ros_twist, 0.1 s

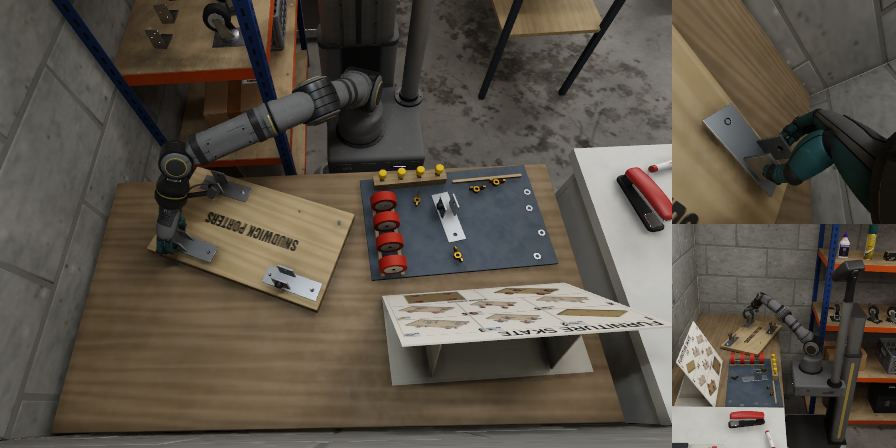R 470 -447 79, -7 -20 -98, 93 -36 1, 39, tips 13 15 104, 18 67 105, 4 67 105. Base. Camera 842 -33 890, -44 -4 -90, 1 100 -5

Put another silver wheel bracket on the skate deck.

twist: {linear: {x: 0.000, y: 0.000, z: -0.025}, angular: {x: 0.00, y: 0.00, z: 0.00}}
gripper: {position: 0.024}
thumb: {thumb_x: 0.000, thumb_y: 0.000, thumb_z: 0.000}
index: {index_x: 0.000, index_y: 0.000, index_z: 0.000}
middle: {middle_x: 0.000, middle_y: 0.000, middle_z: 0.000}
cmd_vel: {linear: {x: 0.000, y: 0.000}, angular: {z: 0.00}}
